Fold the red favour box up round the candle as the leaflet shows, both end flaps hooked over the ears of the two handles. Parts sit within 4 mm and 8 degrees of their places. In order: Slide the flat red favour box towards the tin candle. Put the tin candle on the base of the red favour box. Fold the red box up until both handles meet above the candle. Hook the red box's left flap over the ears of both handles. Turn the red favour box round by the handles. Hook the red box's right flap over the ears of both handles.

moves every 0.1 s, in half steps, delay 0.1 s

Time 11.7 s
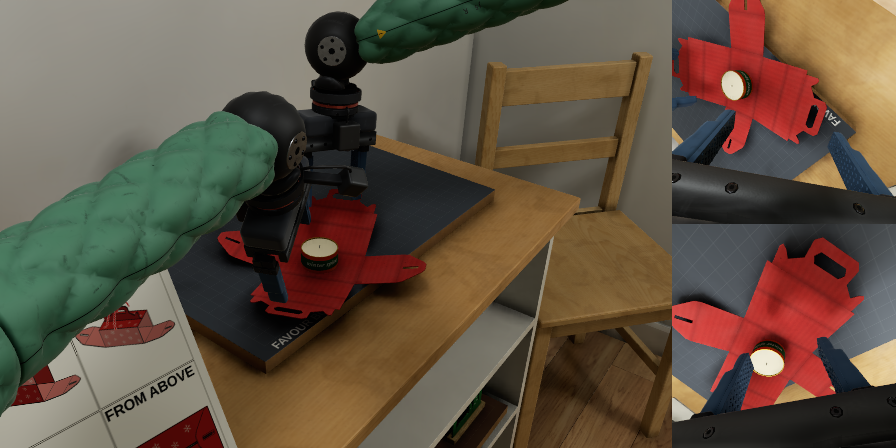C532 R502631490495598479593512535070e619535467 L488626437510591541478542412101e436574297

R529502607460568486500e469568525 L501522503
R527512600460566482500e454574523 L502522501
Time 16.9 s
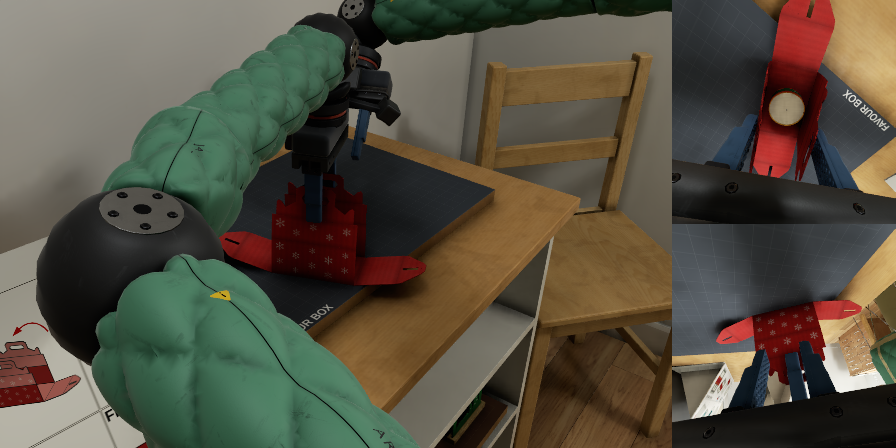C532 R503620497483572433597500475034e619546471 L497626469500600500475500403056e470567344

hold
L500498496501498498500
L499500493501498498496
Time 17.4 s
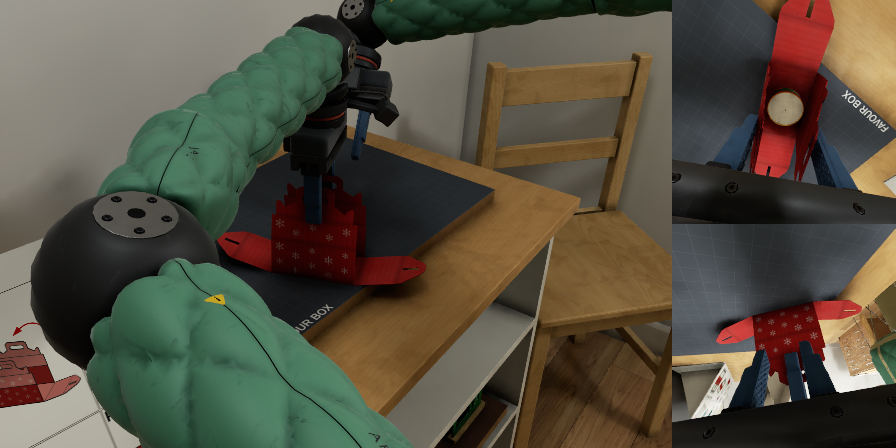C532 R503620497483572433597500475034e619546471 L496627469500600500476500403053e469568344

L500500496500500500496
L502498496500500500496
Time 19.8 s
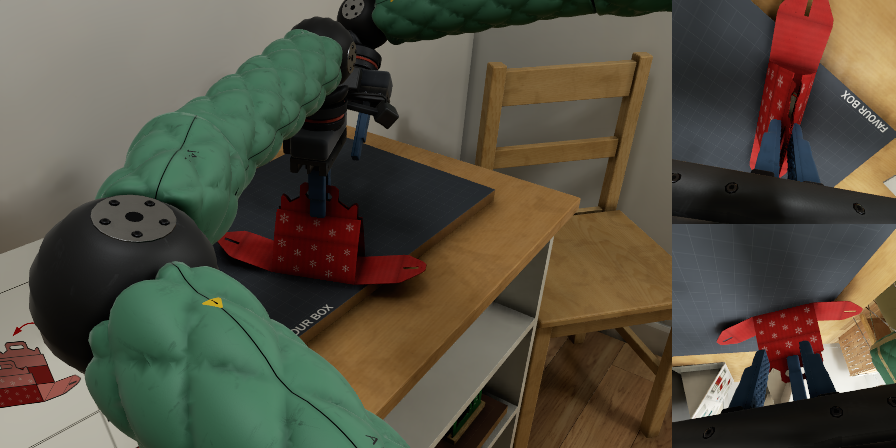C532 R503621497483572433597500475034e619546471 L496627468500600500476500403003e469568344

L501496498502500501497
hold
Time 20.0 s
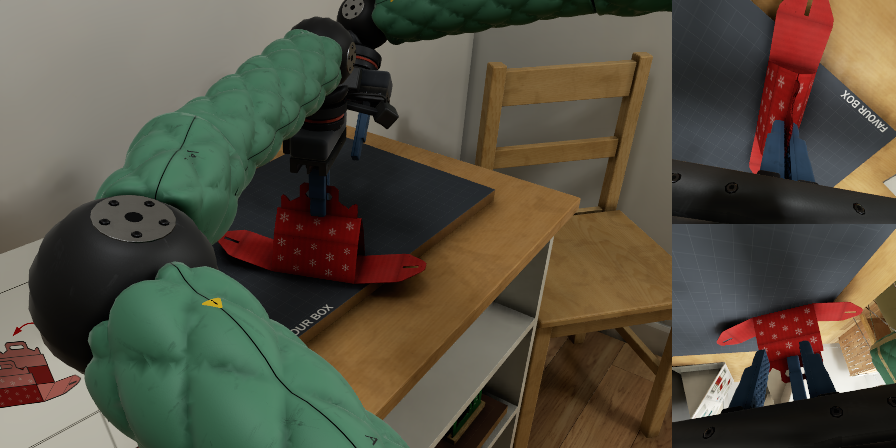C532 R503621497483572433597500475034e619546471 L496627468500600500476500403002e469568344

hold
R502496496502500501496 L502496496500496500500
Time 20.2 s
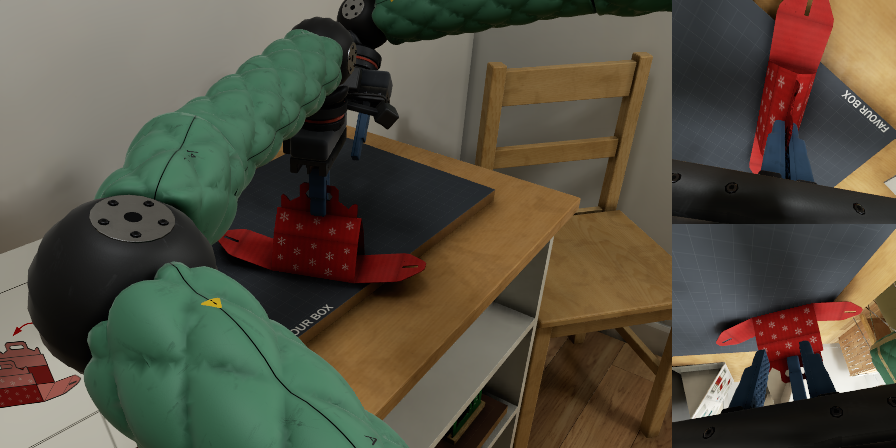C532 R503621497483572433597500475034e619546471 L496627468500600500476500403001e469568344

R508504501503502499500e489520506 L502494496500478500500
R515512507505506498496 L502494496500456500505
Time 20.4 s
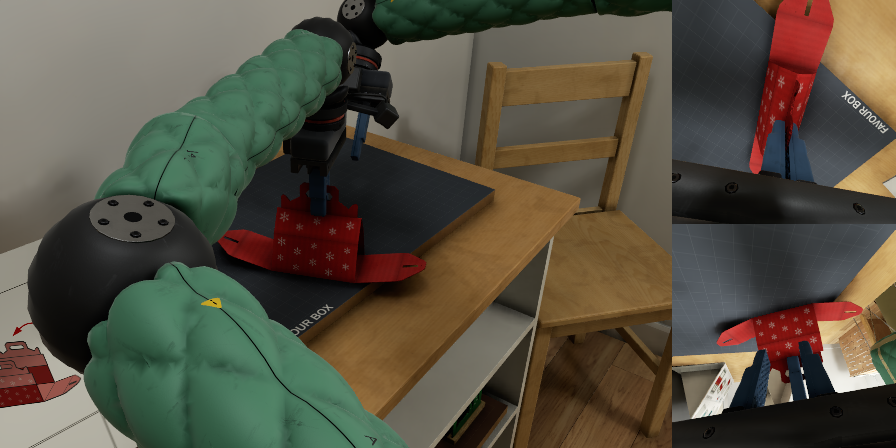C532 R504621497483573433597500475030e620546471 L496627468500600500482500402001e469568344

R520522513508512497496 L501494498500434500500e516502514
R526528516511514496496 L501496498500418500500
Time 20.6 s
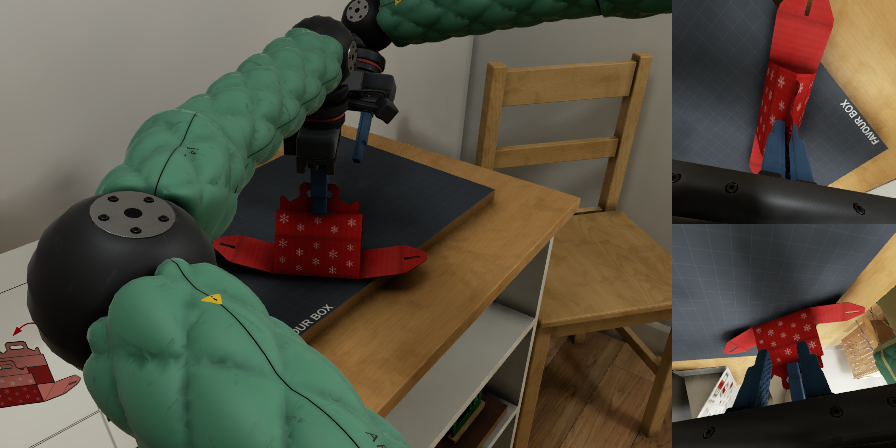C532 R506624499481574436596500471026e623546472 L496627468500600500504500400001e469567344

R528530515511516496496 L500496496500410500500e516500514
R529530513512516497496 L500498496501410498500
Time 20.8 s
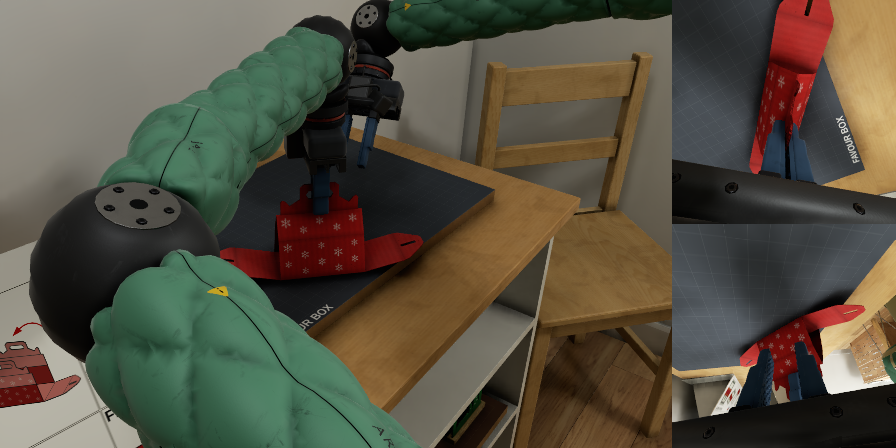C532 R509627501479577440594499466022e626546472 L496627468500600500535500406002e470566344

R530526511511518496496 L499498497500424500500
R531522509511520496496 L502498496500442500500e516506518
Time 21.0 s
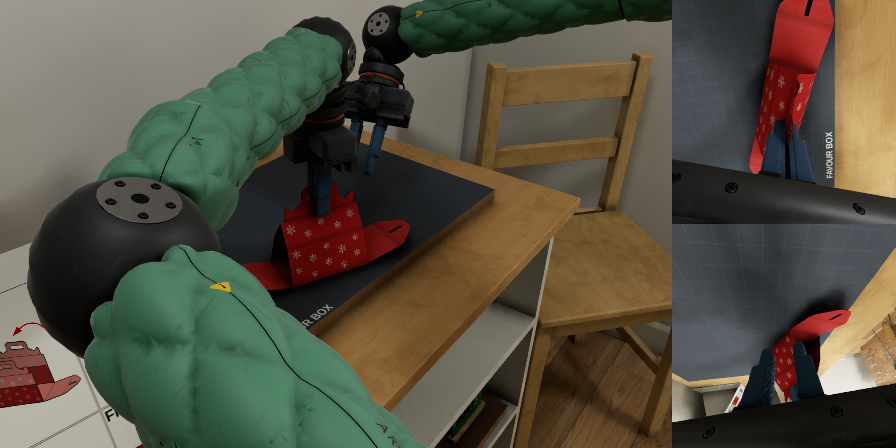C532 R512630502476580444592500460018e630546472 L496627468500600500561500420002e470565343

R537522506508522497496 L502502496500466500500
R539520500508522497496 L500506496
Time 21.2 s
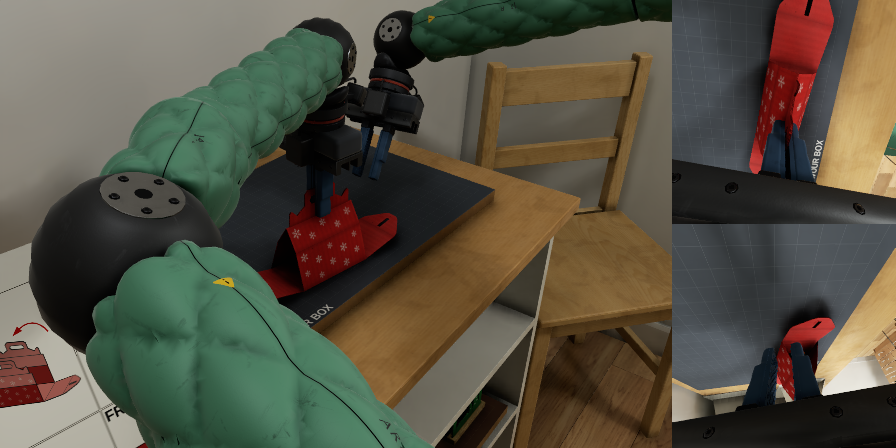C532 R515633504473582449588500453014e635545471 L496627468500600500571500430002e470564343

R537518495508524497497 L500516496
R535516490507524494500 L499522497500500500500
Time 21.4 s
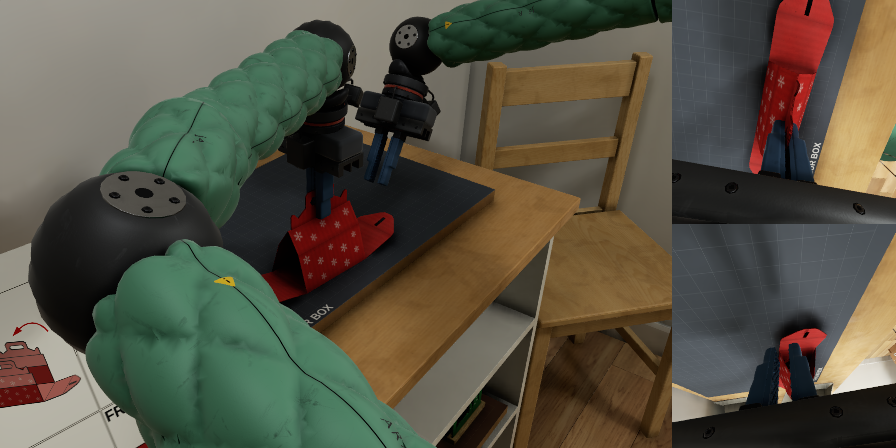C532 R519636503470583453584500446011e641544471 L496628468500600500572500431002e470564343

R535518485507524494500 L499532497
R533520484507524494500e532504497 L499532497500500500510
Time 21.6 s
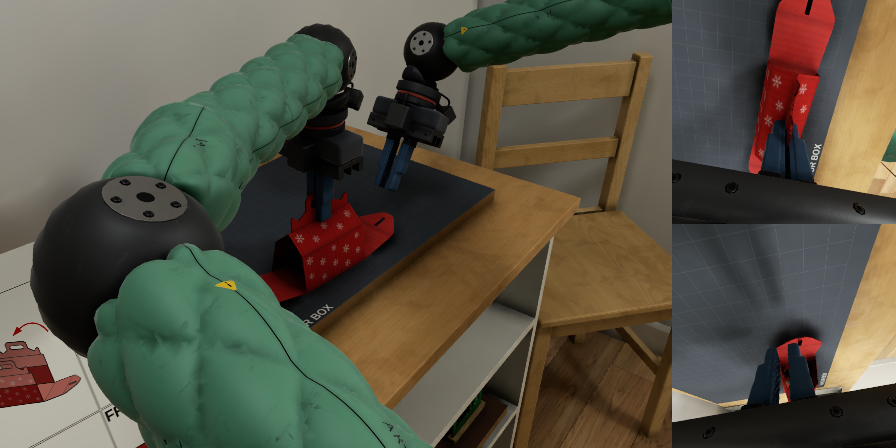C532 R523638502467585458579500438011e646543470 L496631468500600500572500431002e470566344

R526514485506520496500e522504499 L499522497500500500506
R519506487503514497500 L502514496
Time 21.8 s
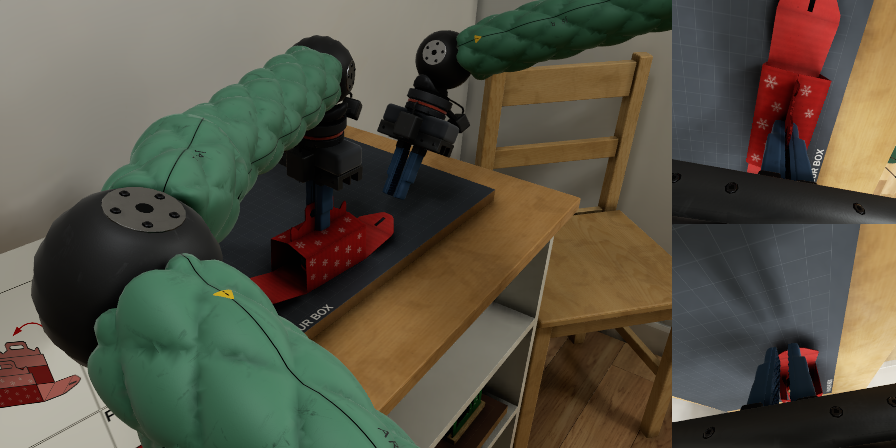C532 R526640501465586463574500432011e651543469 L496634468501600500572500431005e469568344

R509498489
hold
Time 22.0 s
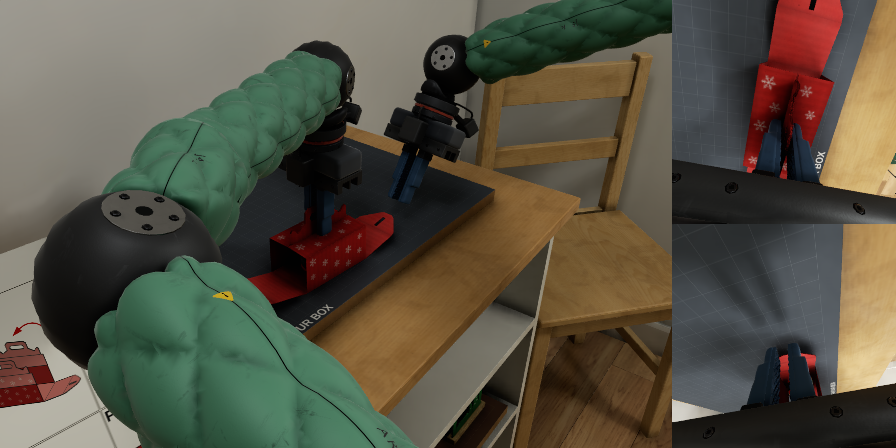C532 R527640500465587464572500430011e652542468 L496635468501600500572500431005e469568344

hold
hold
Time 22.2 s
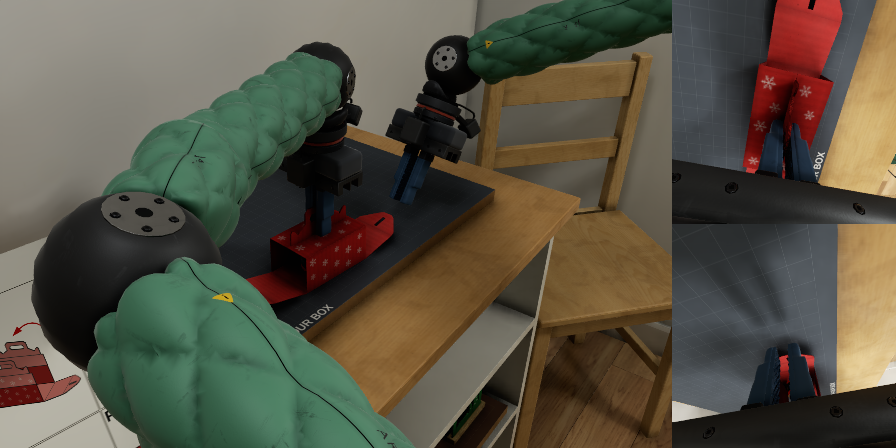C532 R527641500465587464572500431011e652542468 L496635468500600500572500431005e469568344

hold
hold
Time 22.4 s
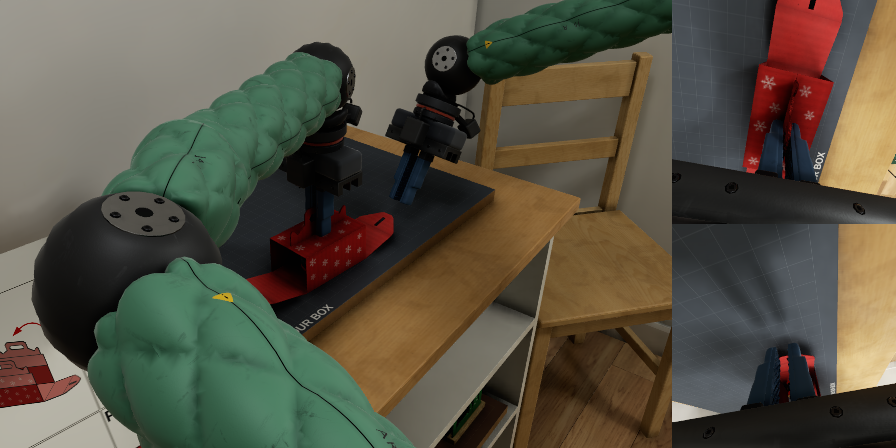C532 R527641500465587464572500431011e652542468 L496635468500600500572500431005e469568344

hold
R498518495 L502498496500500500497
R493536490
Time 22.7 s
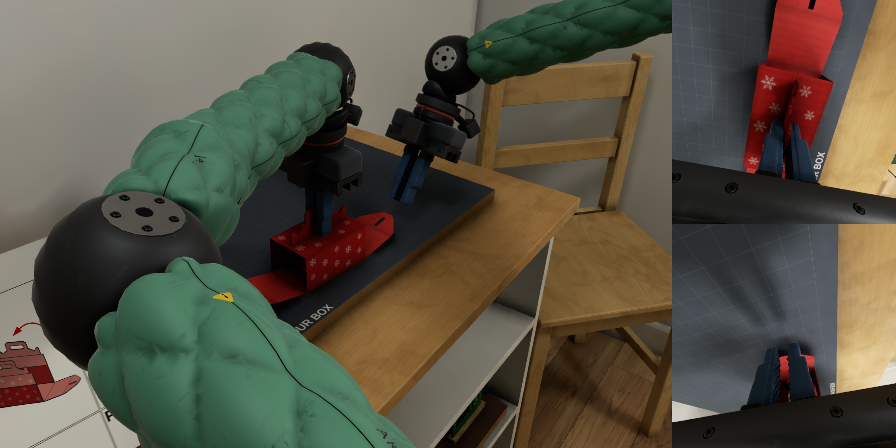C532 R527642500465587464572500431011e651542469 L496635468500600500572500431001e469568344

R486530483
R480506476
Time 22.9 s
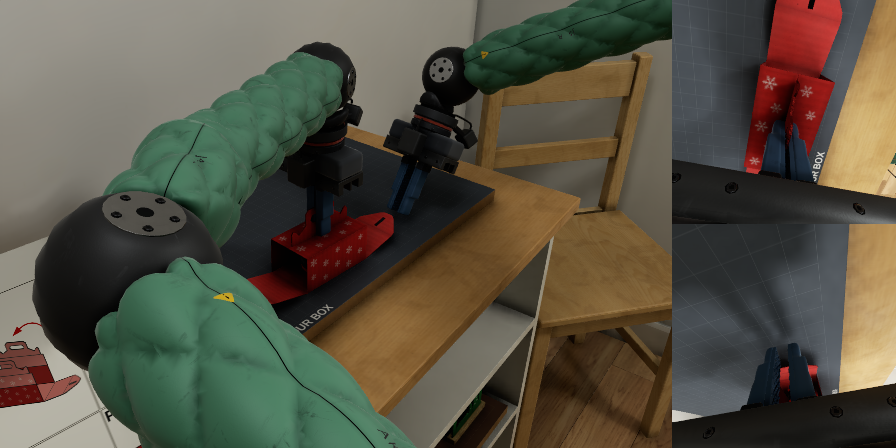C532 R525646498465587464572500431011e649543469 L496635468500600500572500431001e469568344

R478482475499500502500
R480466476495500506500 L502496496500500500505
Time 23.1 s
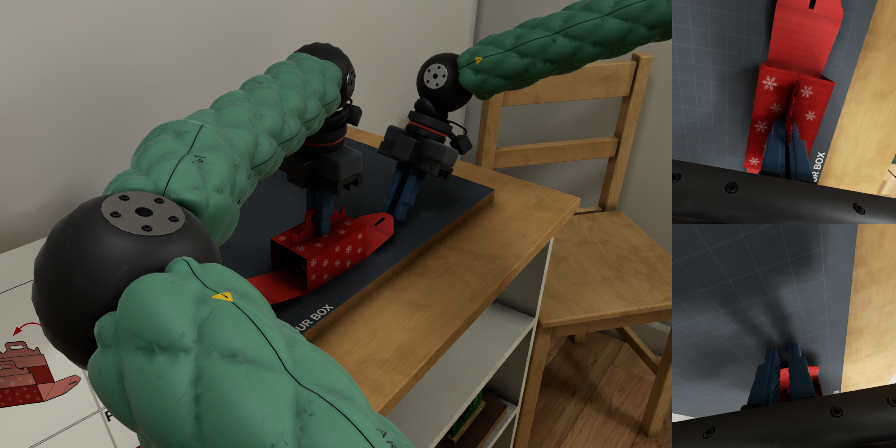C532 R523645496465586464572500431011e648542469 L496635468500600500572499431001e469568344

R476452470489500510500
R470448465485500515500
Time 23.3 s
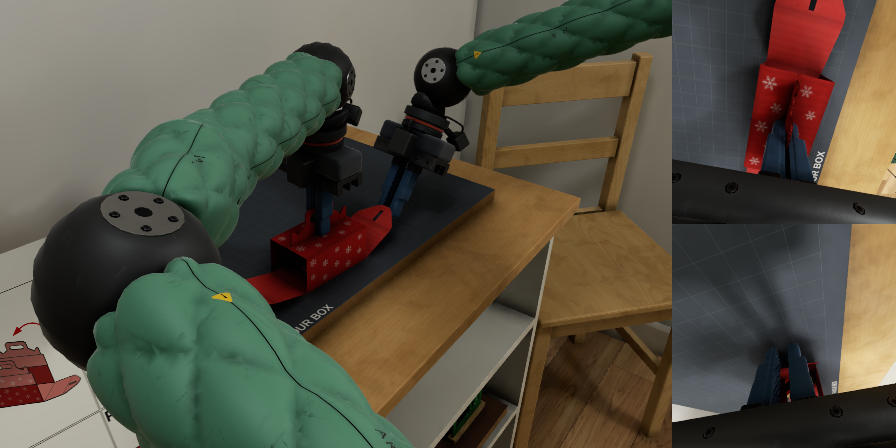C532 R521641493462584461572500431011e649542469 L496635468500600500572499431002e470568344

R463450459481500518500e501538513
R461458456480500520500
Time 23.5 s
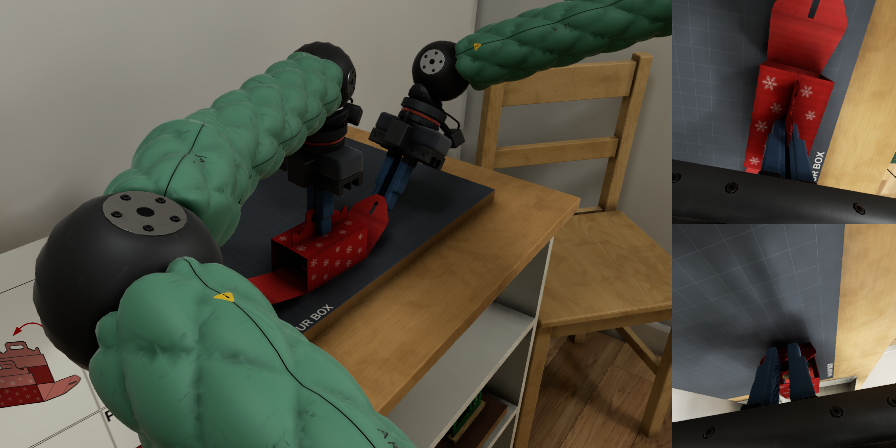C532 R516636489457578455572500431011e650545470 L496635468501600500572499431002e470568344

R461468456480500520500
R461476456481500518500
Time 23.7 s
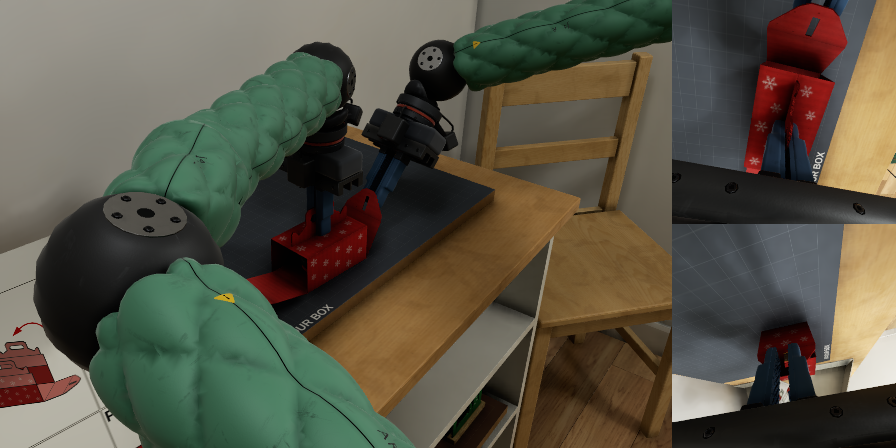C532 R512633485452572450572500431011e651548471 L496635468501600500572499431002e469568344

R465482460485500513500
R472482465491500509500
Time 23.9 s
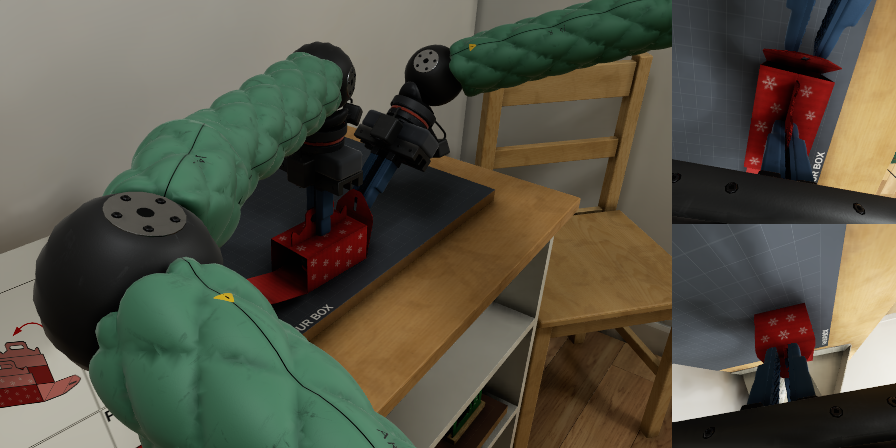C532 R508631481448567446572500431011e650550472 L496635468501600500572499431002e469568344

R476486470
R481492474
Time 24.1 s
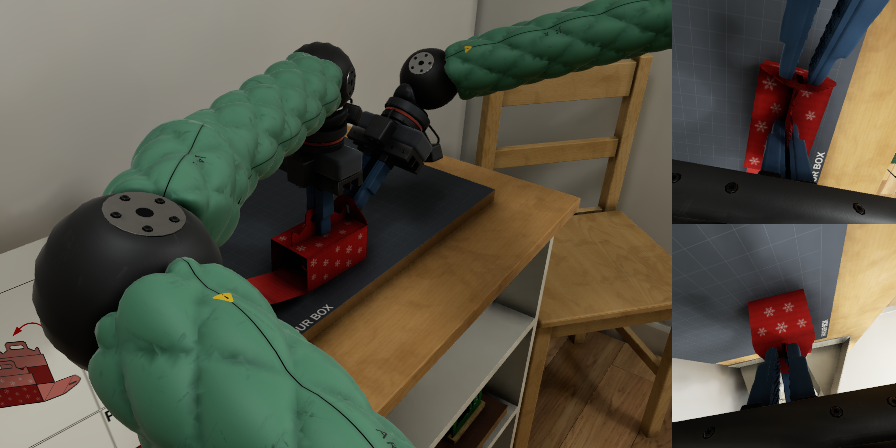C532 R506630478447565445572500431011e649550472 L496635468501600500572499431002e469568344

R486498483
R492500488
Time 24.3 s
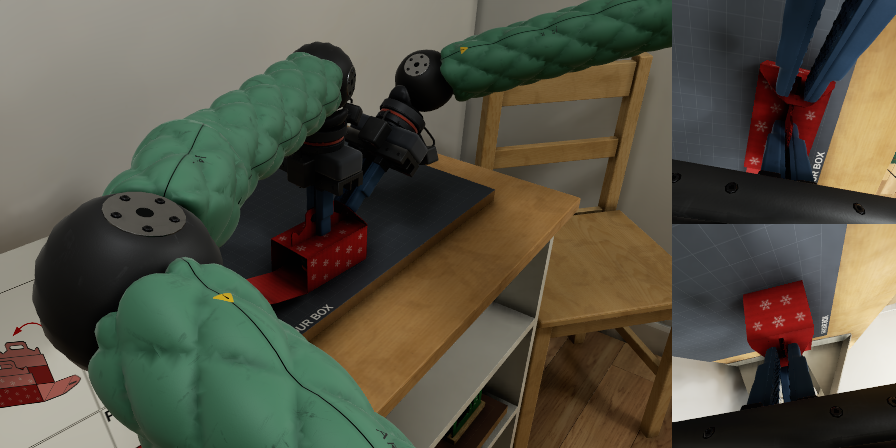C532 R504630476447565445572500431011e648549472 L496635468501600500572499431002e469568344

R497502492
R497502492
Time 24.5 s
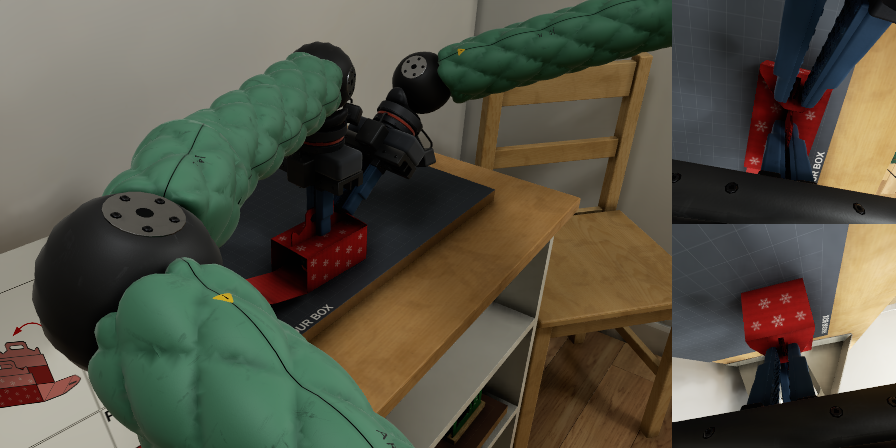C532 R504631476447565445572500431011e647549472 L496635468501600500572499431002e469568344

R498502495
R500498496
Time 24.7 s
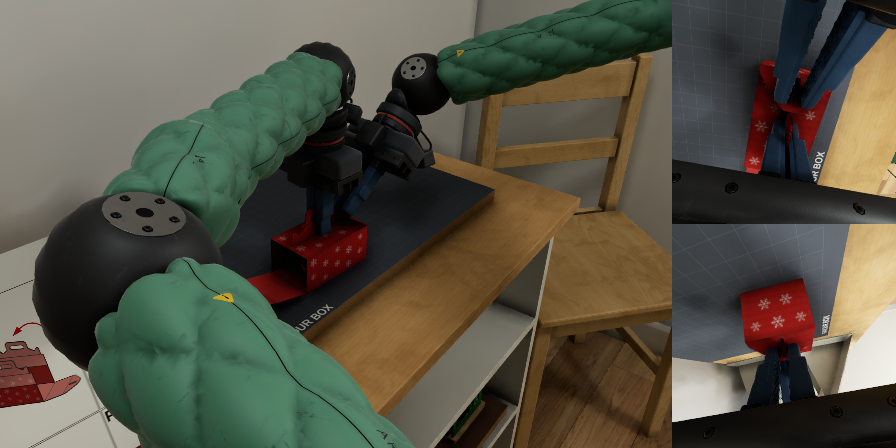C532 R504631476447565445572500431011e647549472 L496635468501600500572499431002e469568344

R505486502
R518472514503500497500e502504501 L501498498502504501500
R545462542507500494500 L501496498502524501500
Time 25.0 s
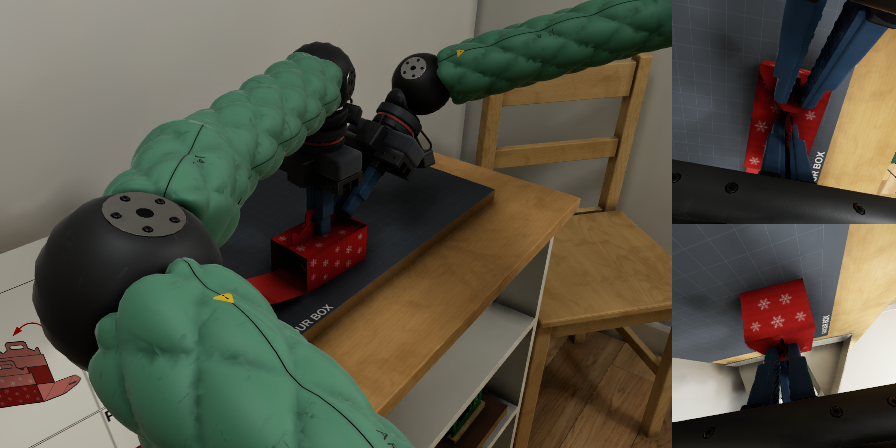C532 R504630477447565445572500431011e649549471 L496635468501600500572499431002e469568344

R564466562509500491500 L502492496500550500500e511518514
R556482556509500491500 L502492496500578500500e510516511
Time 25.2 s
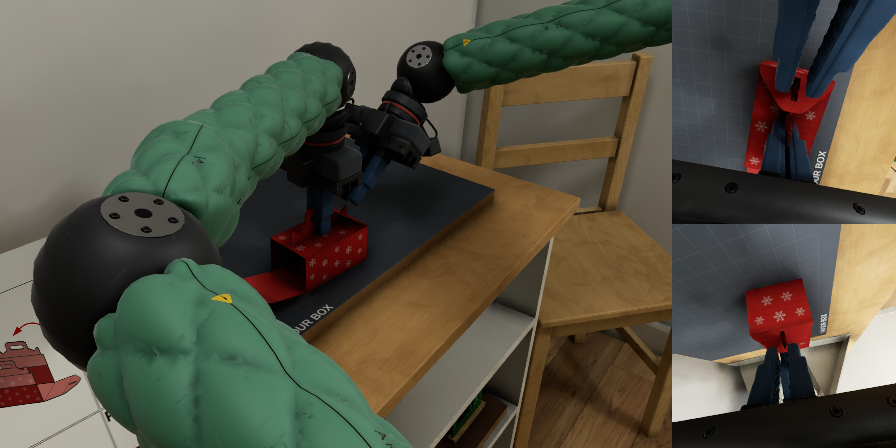C532 R511626484449568448572500431011e653548470 L497635468500600500559499420002e469569344

R535500533509500491500 L499492497503598499500e508522512
R520512518509500491500 L497496497503604499500e507528514
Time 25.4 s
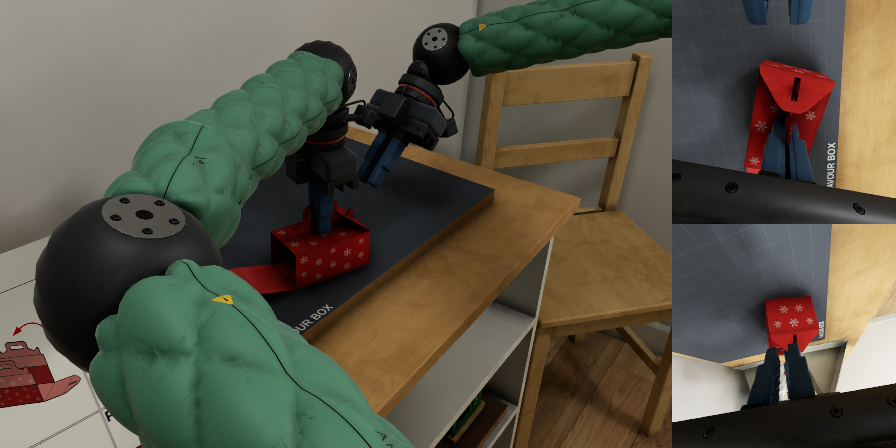C532 R515626488451571449572500431011e655547470 L497634468500600500529500404002e469569344

R519514517510500492500 L497496497500608500500
R520514518510500492500 L502494496500608500500e512526516
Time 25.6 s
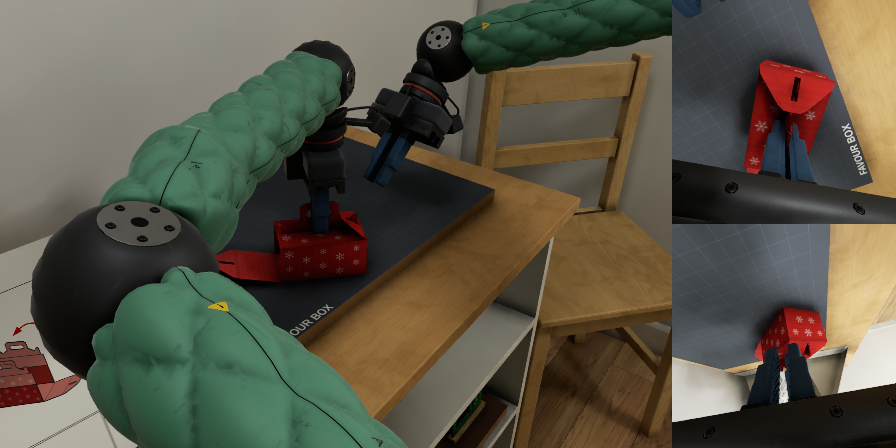C532 R516627489453574451572500431011e654546469 L496634468501600500501500400002e468571344

R523514517508500493500 L503496497500610500500
R521512516508500493500 L503496497502610501500e511526516
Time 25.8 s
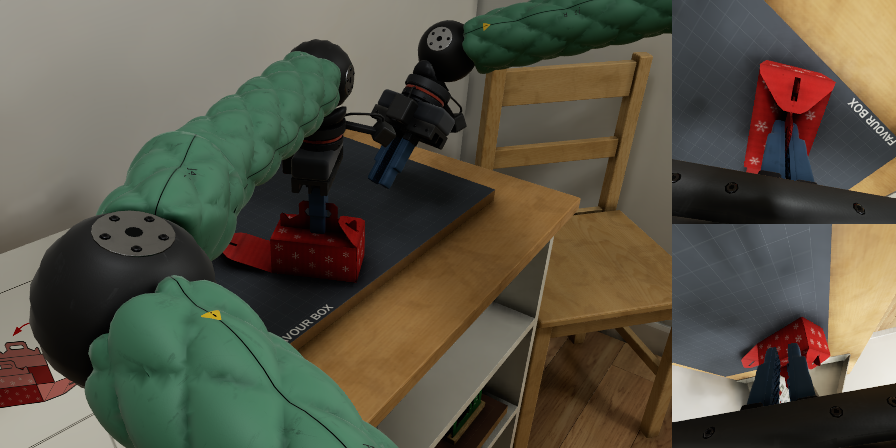C532 R519629492455577454572500431011e655545469 L496634468501600500462500408002e468572344

R519514515508500493500 L502498496502608501500
R517514516508500493500 L499496497502608501500e511518514
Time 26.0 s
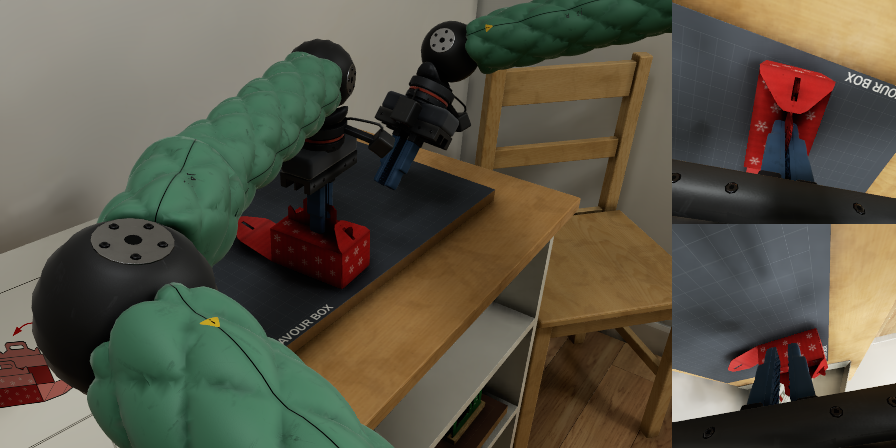C532 R521631494457579456572500431011e655544469 L497634468500600500430500429002e468574344

R519516515508500493500 L499496497500608500500
R518516514507500494500 L501496498500608500500
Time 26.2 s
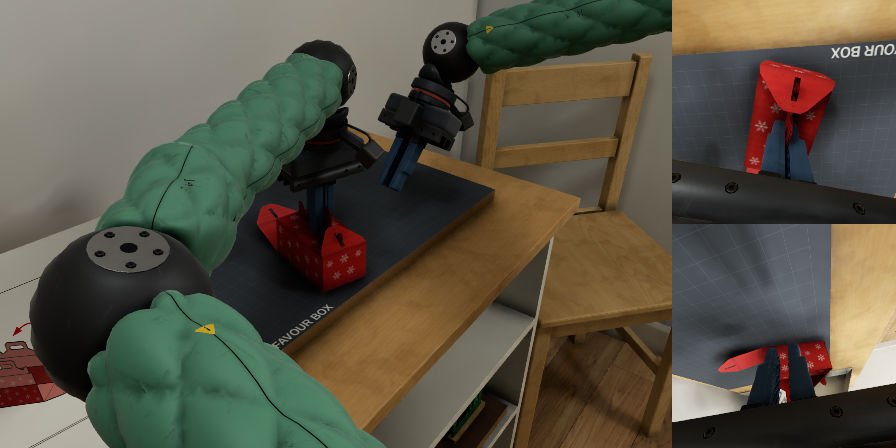C532 R522633496459581458572500431011e654544469 L496634468500600500408500461002e468574344

R518518514507500494500 L502498496500608500500e511526514
R516520514507500494500 L502500496500610500500e513520515
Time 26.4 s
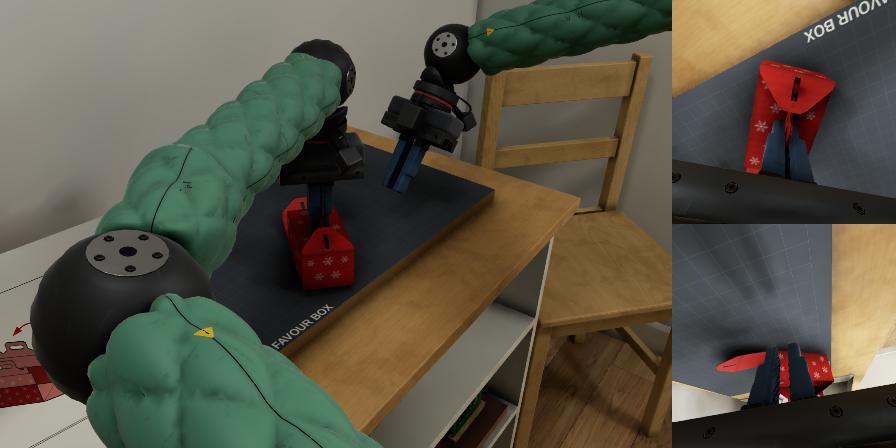C532 R524635497461583460572500431011e654543469 L496634468500600500400500499002e468576344

R513520510508500493500 L502498496500606500500
R509518504507500494500 L502500496500586500500e515516515
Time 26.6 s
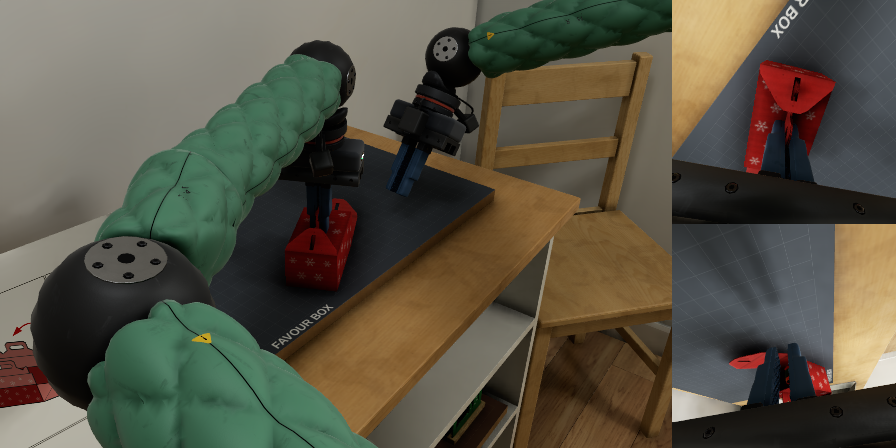C532 R526637499463584462572500431011e653543468 L496635468500600500407500538002e468577344

R504512500504500495500 L499500497503562499500
R504506500 L501500498503534499500
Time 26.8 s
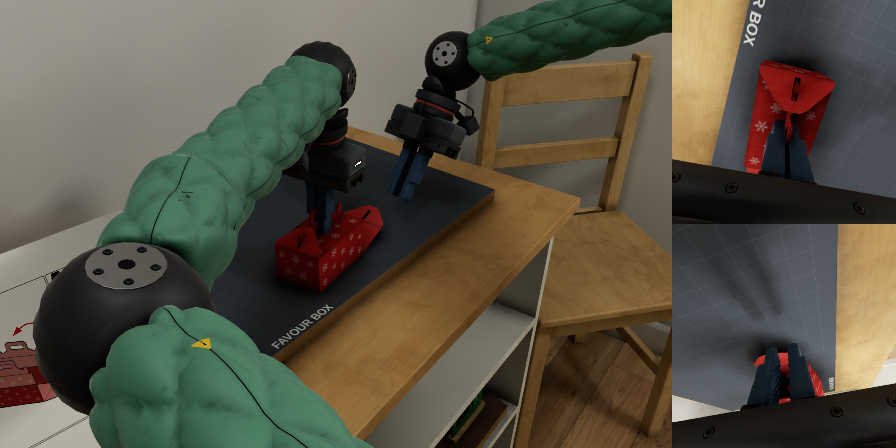C532 R526640500464586463572500431011e652543468 L496635468500600500422500562002e468577344

L501500498
R501498498 L501500498500502500500
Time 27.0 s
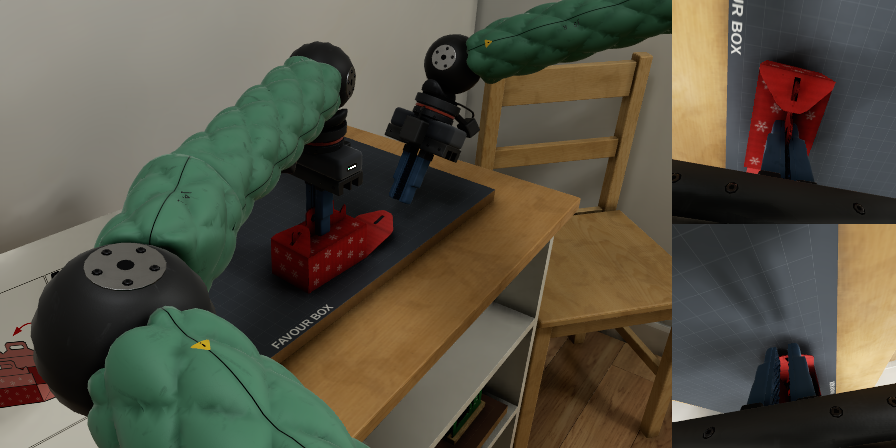C532 R527640500465586464572500431011e652542468 L496635468500600500428500570002e468578344

hold
hold
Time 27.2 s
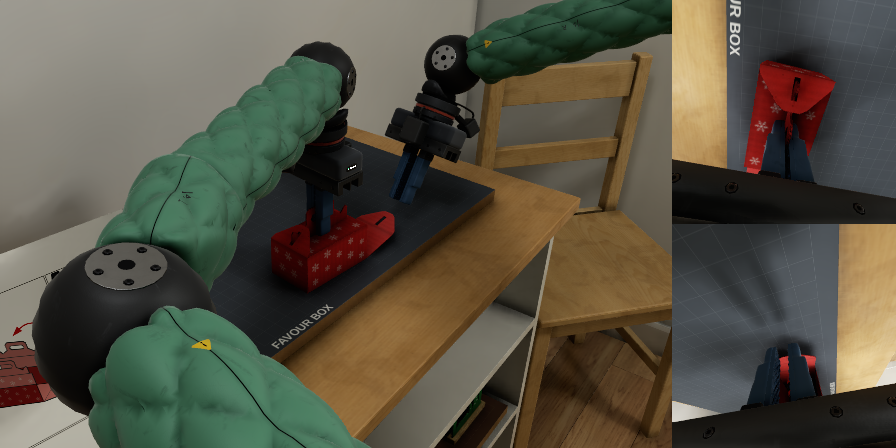C532 R527640500465586464572500431011e652542468 L496635468500600500428500570002e468578344

hold
R499518493
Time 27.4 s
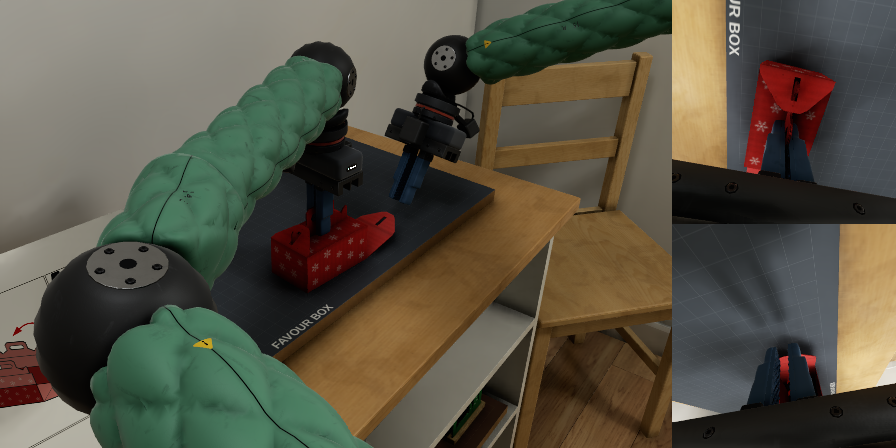C532 R527640500465586464572500431011e652542468 L496635468500600500429500570002e468578344

R495536487503502499500
R487532479
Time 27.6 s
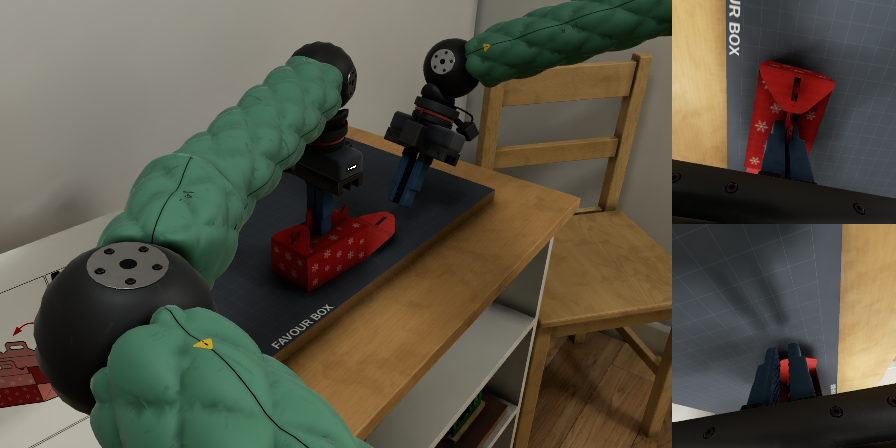C532 R526645499465587464572500430011e650543469 L496635468500600500429500570002e468578344

R481506474500500500500
R480482476497500503500e481512509
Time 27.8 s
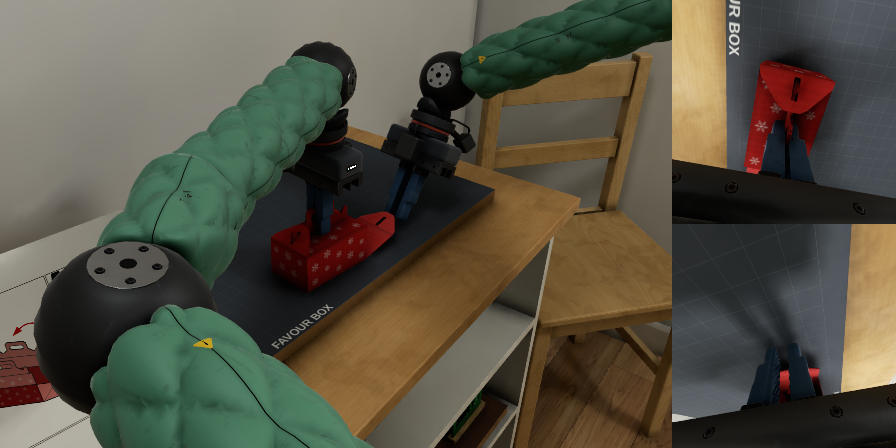C532 R524646497465587464572500430011e648543469 L496635468500600500428500570002e468577344

R482466477495500506500
R477454472491500511500
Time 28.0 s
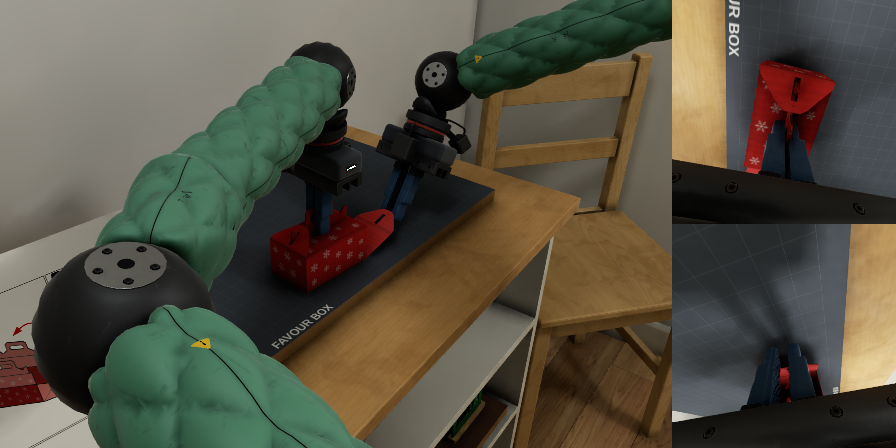C532 R522643495464585463572500430011e649543469 L496635468500600500428500570002e468577344

R470446465485500515500
R463450459481500518500
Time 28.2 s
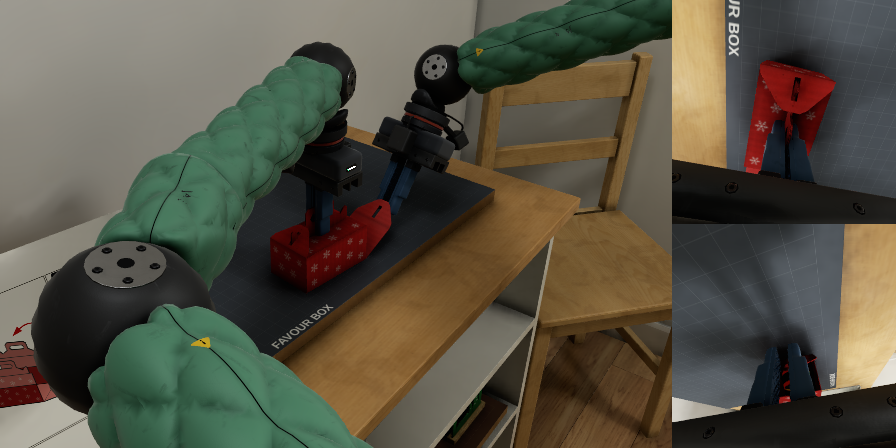C532 R519638491460582459572500430011e651544469 L496635468500600500428500570002e468577344

R461458456480500520500
R461470456480500520500
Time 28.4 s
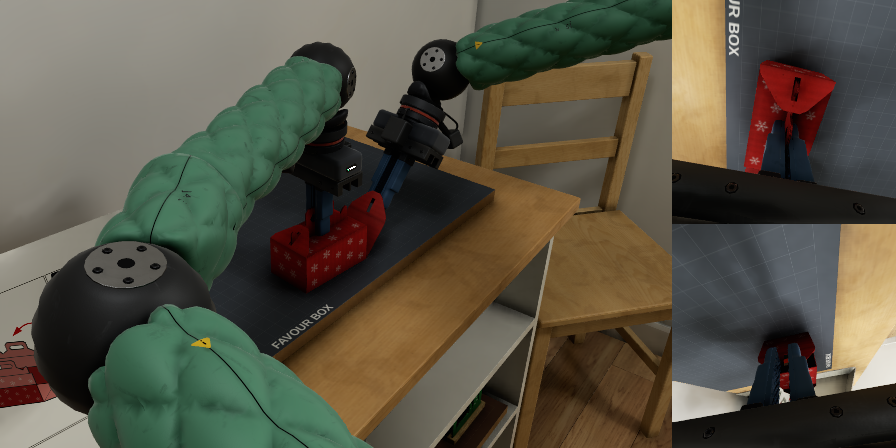C532 R515634487454576453572500430011e651546470 L496635468500600500428500570002e468577344

R462478457481500518500
R465482460487500514500e483536514
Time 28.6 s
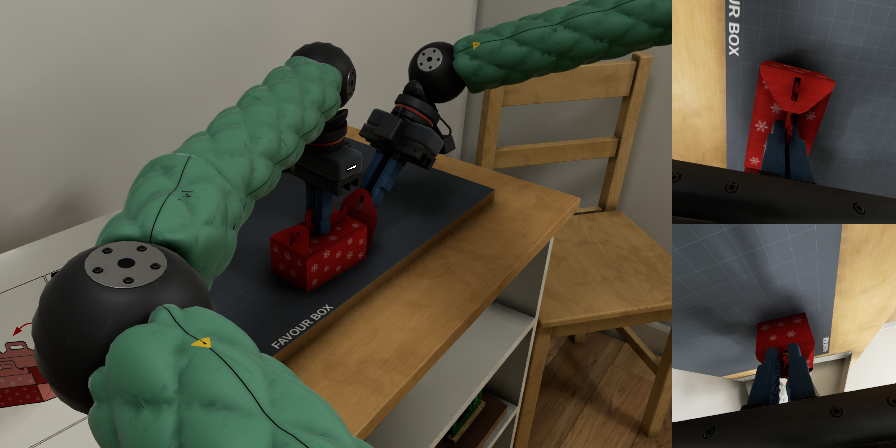C532 R511632483450569448572500430011e651549471 L496635468500600500428500570002e468577344

R472482465491500509500
R476486471
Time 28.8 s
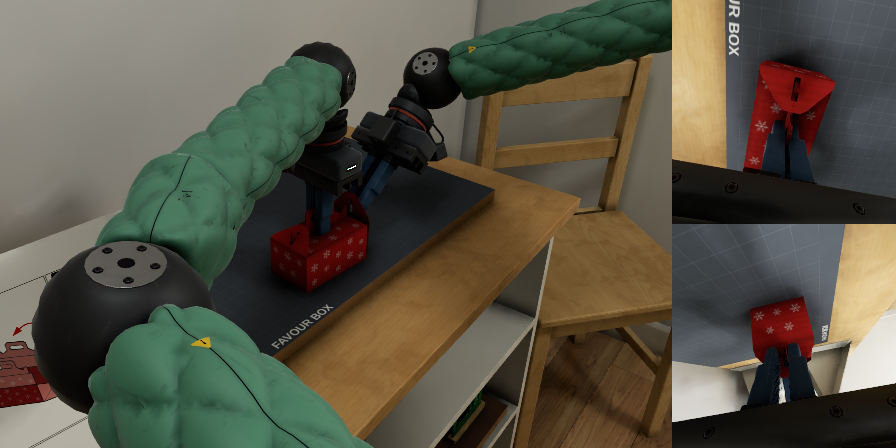C532 R507630479447565446572500430011e651551472 L496635468500600500428500570002e468577344

R478492475
R486498483
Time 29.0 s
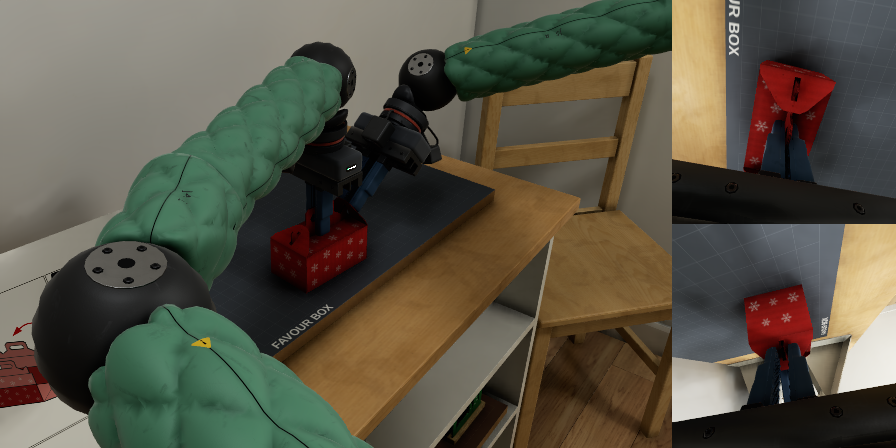C532 R505630477447565446572500430011e649551472 L496635468500600500428500570002e468577344

R494500489
R497502492
